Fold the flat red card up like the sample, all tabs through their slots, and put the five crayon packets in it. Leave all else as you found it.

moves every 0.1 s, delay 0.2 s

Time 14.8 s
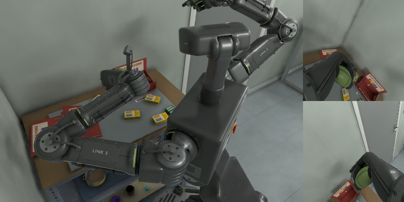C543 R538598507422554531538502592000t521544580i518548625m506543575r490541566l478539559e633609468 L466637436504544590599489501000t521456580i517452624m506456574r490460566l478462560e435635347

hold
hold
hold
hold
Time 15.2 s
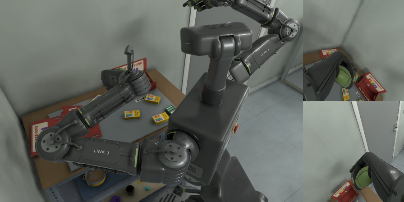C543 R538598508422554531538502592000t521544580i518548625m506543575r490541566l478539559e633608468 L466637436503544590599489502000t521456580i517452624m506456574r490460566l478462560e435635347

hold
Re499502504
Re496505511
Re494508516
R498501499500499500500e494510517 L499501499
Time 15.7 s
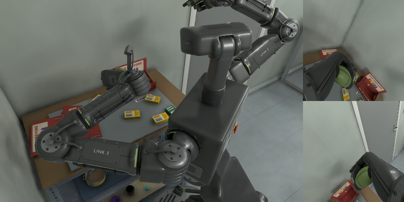C543 R539598507422554531538502592000t521544580i518548625m506543575r490541566l478539559e632610470 L466636436503544590599489502000t521456580i517452624m506456574r490460566l478462560e435635347

R495506498497495499500e495511516 L497503501499500501500
R490513495494490497500e496514517 L493508503497499502500
R482524491490482496500 L489514505496498504500
R476531487488475496500 L486519507494498505500
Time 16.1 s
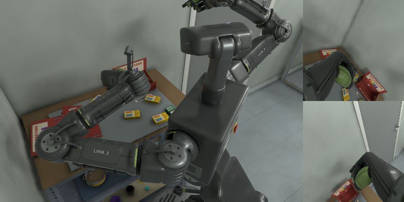C543 R537600507421556525533505594000t521544580i518548625m506543575r490541566l478539559e630615478 L465638437503545589599490502000t521456580i517452624m506456574r490460566l478462560e435636347

R473531482488470497500 L484522508493498506500
R472529477488468497500 L483523508493498506500
R473524472489468498500 L483523506493498506500
R474519468491468500500 L482522504493499507500e500504500
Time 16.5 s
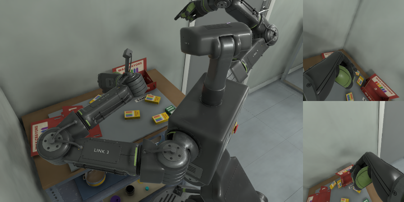C543 R527614499423561483495521598000t521544580i518548625m506543575r490541566l478539559e622630492 L459647440496553585600499505000t521456580i517452624m506456574r490460566l478462560e435639348

R477514466493468502500e468533525 L483521503493499507500e500502500
R479510469494470504500 L484521503493499506500
R477507482496473506500 L484522503492499506500
R472505497499477508500 L483521503492499507500
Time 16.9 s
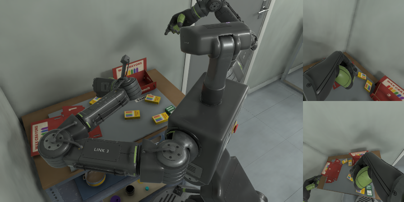C543 R516622484441555441451533581000t521544580i518548625m506543575r490541566l478539559e609643503 L451658443489561578599509507000t521456580i517452624m506456574r490460566l478462560e435641348

R467507515502483510500 L483521502492500508500
R463511527504488510500 L483522501492500508500e500501500
R461516528505490509500 L483521500492500507500
R461521525507491508500 L484519499492500507500
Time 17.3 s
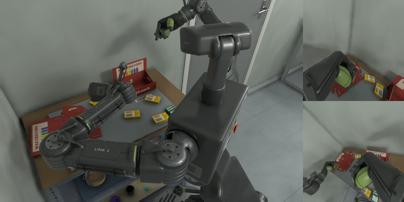C543 R504626486456549425424525560000t521544580i518548625m506543575r490541566l478539559e592655509 L443668444482569570598521505000t521456580i517452624m506456574r490460566l478462560e435643348

R461525521507493507500 L483520498492500508500
R461528517508494506500 L483520498492501508500
R461531512508493505500 L483520498492501508500
R462533508509493504500 L482519498492501508500
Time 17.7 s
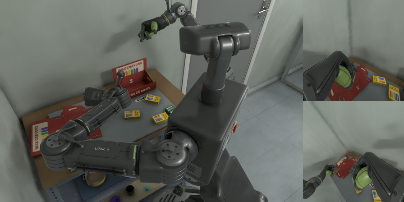C543 R486636497461551423414511551000t521544580i518548625m506543575r490541566l478539559e577664509 L434678444474575561595532501000t521456580i517452624m506456574r490460566l478462560e435645348

R463535505510494503500 L482519498491502508500e500499501
R464536501510493503500 L482518497491502508500
R465536496510492502500 L482517496491502508500
R466537493511492501500 L483518495491503508500
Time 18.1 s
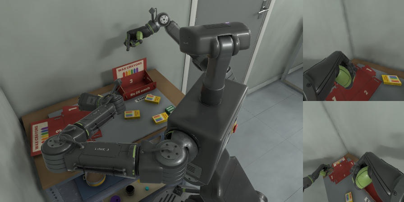C543 R468654500468560427408499539000t521544580i518548625m506543575r490541566l478539559e564671507 L425688443465579550589545493000t521456580i517452624m506456574r490460566l478462560e435646348

R467538490512492501500 L482517495491503509500
R468539487513492501500 L481516495491503509500
R470539485514491501500 L481516496491503508500e500500501
R471539483514489501500 L481516495491504508500e500499500
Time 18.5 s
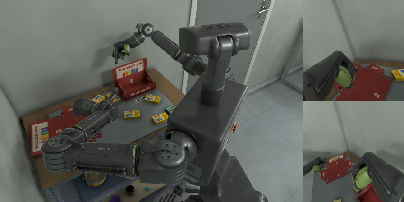C543 R455670498476571433404493527000t521544580i518548625m506543575r490541566l478539559e551676503 L417695442457580542583553483000t521456580i517452624m506456574r490460566l478462560e435648348

R473539480515488501500 L482515495491504509500
R474540479517488501500 L482515494491504509500
R476541478519487501500 L482515494490505509500
R477540477520485501500 L482514494490505509500
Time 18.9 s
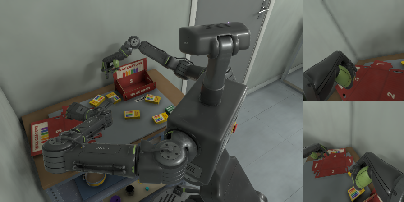C543 R441692490487585450401488505000t521544580i518548625m506543575r490541566l478539559e540678497 L407704439448579532573561469000t521456580i517452624m506456574r490460566l478462560e435648348

R481536479520485501500 L484512495492505508500
R485530484518486502500 L487510496493505507500e500499501
R491519490512491501500 L492506497495503505500
R496509495507496501500 L498502499498501503500
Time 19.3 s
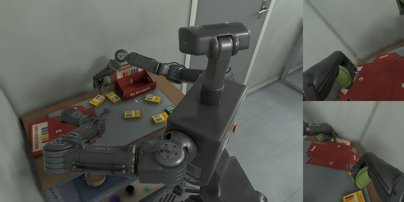C543 R433707483494596471402488481000t521544580i518548625m506543575r490541566l478539559e530680491 L400709437442577527564564456000t521456580i517452624m506456574r490460566l478462560e435649348

R500502499503498501500 L501500499
hold
L501499499500500500500
hold
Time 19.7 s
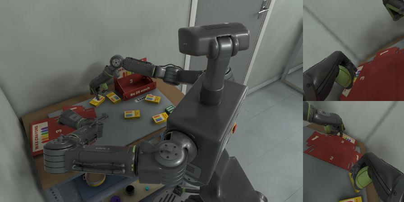C543 R431711481495598480404490473000t521544580i518548625m506543575r490541566l478539559e529680489 L399711436439575525560564453000t521456580i517452624m506456574r490460566l478462560e435649348

hold
hold
R501498499 L501498499
R502497499 L502497499
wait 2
R501499499
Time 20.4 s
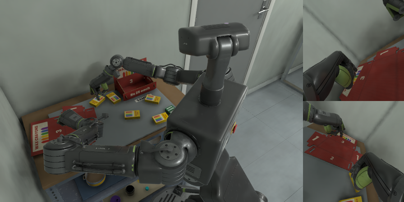C543 R431711481495598480404490474000t521544580i518548625m506543575r490541566l478539559e529680490 L399710436439575525560564453000t521456580i517452624m506456574r490460566l478462560e435649348

hold
R498501497501501498500 L501503499501501499500
R494504494502501494500 L501509498503502499500
R488509489504501488500 L501517496506503498500
R482515485506502484500 L502525495508505497500e502521493
R483515486506502485500 L502527495508505497500e502519495
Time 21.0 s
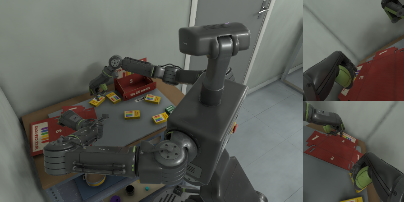C543 R429714479504598483403500475000t521544580i518548625m506543575r490541566l478539559e523677486 L399715436441575530560565454000t521456580i517452624m506456574r490460566l478462560e435653346

R491509491504501491500 L501523497505503498500
R499504496502500496500 L503517499502501499500
L506509500
R502499501 L509505499i499496501
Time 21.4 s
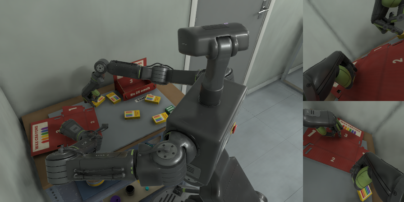C543 R424718475519597488404516477000t521544580i518548625m506543575r490541566l478539559e512671478 L399725435446574539561567457000t521456580i517452624m506456574r490460566l478462560e436660345

L514504497i500503499
L517503495
L519502494i501509498e500500498
L521502493i502510497e500500498
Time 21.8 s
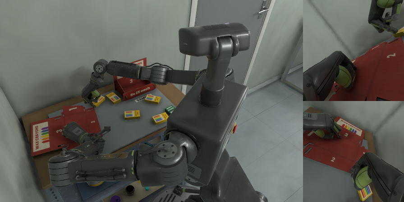C543 R424719475520597488404516477000t521544580i518548625m506543575r490541566l478539559e512670478 L403726434445574539560567457000t521456580i516444626m506456574r490460566l478462560e436662344

L521501493i502513496e501503499
L521502493e501503498
L521503493i502512496e501504498
L521503493e501505499
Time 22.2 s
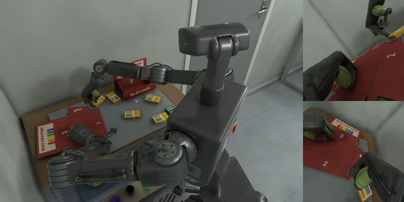C543 R424718475519597488404516477000t521544580i518548625m506543575r490541566l478539559e512670478 L412726431445574539560568457000t521456580i516448626m506456574r490460566l478462560e436662343

L521503493i502511496e501505499
L521503493i502512496e501505499
L521503492e501504500
L521503492i502510496e501504500
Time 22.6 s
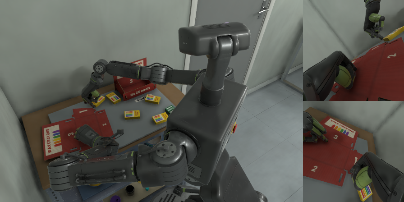C543 R424719475519597488404516477000t521544580i518548625m506543575r490541566l478539559e512670478 L419726429445574539560568457000t521456580i517448626m506456574r490460566l478462560e437664342

L521504493i502512495e502507501
L522504493i502510496e502509499
L522505493i502510496e504514495
L520505493e504514493
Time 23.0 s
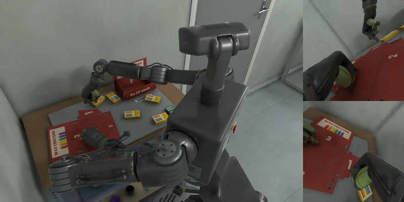C543 R424719475519597488404516477000t521544580i518548625m506543575r490541566l478539559e512670478 L428725426445573539560568458000t521456580i517452624m506456574r490460566l478462560e437666341

L518505493499500499500
L514505495
L508505497
L505505498
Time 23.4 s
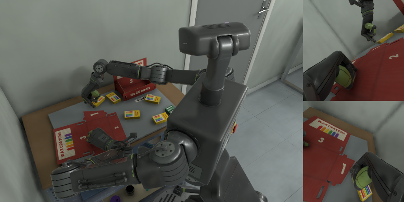C543 R424718475519597488404516477000t521544580i518548625m506543575r490541566l478539559e512670478 L434725424445573540560568458000t521456580i518453624m506456574r490460566l478462560e438670340

Li501509496
hold
Li501507497
Li501509497
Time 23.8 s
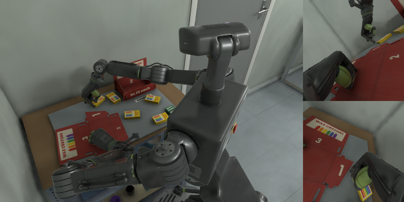C543 R424718475519597488404516477000t521544580i518548625m506543575r490541566l478539559e512670478 L435725424445573540560568458000t521456580i517453624m506456574r490460566l478462560e438670340

R500500500 L501503499i501508497
R499501501 L499499500499499499500
R497504502 L498494502499495498500
R496507503 L499489503500489498500
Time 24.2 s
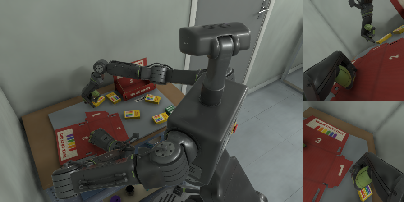C543 R424719476519597488404516476000t521544580i518548625m506543575r490541566l478539559e511670477 L435725424445574539561567458000t521456580i518454624m506456574r490460566l478462560e438670340

R497508503 L502492502500486498500e503507519
R499509501 L505501500500487498500i499497501e505510519
R501510501 L505508500500491499500i499495502
R502508500 L504513500i500498501
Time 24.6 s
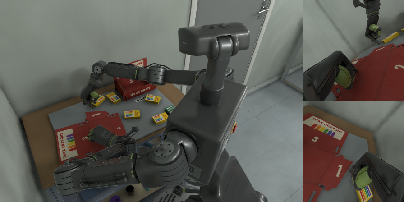C543 R422722477520597488404516476000t521544580i518548625m506543575r490541566l478539559e508668474 L434723425442576530569565468000t521456580i518457623m506456574r490460566l478462560e440673346

R502505499 L503513499i500498501
L503512499i500499500
L500512499
hold
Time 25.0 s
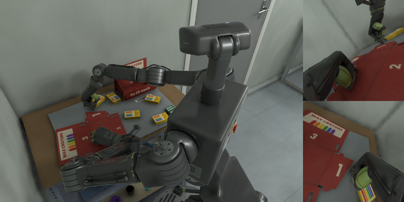C543 R423725477519597488404516476000t521544580i518548624m506543575r490541566l478539559e508669472 L436726425440575528570566473000t521456580i517449626m506456574r490460566l478462560e441676348

Li501505499
Ri499501500
hold
R500500499
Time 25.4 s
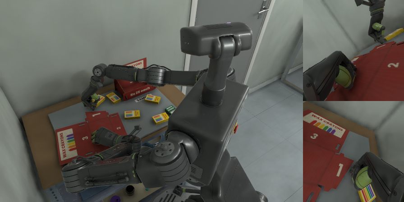C543 R422725477519597488404516476000t521544580i518547624m506543575r490541566l478539559e507669472 L436726425440575528570566473000t521456580i517448626m506456574r490460566l478462560e442676348

R501500497 L498511500
R501499495
R502499493 L498511501i501507498
R503499491i500502501 L498511503
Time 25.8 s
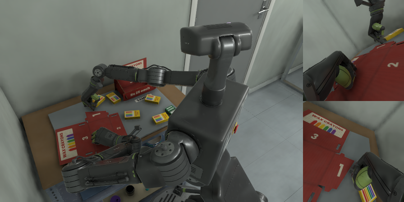C543 R423725476519597489404516477000t521544580i518546624m506543575r490541566l478539559e509670473 L437726425440575528570566473000t521456580i517447626m506456574r490460566l478462560e442677348

R503498491 L498511503i501508497
R502496490i500501500 L498511503i501509497
R500493489 L499512504
R500488487 L499512504
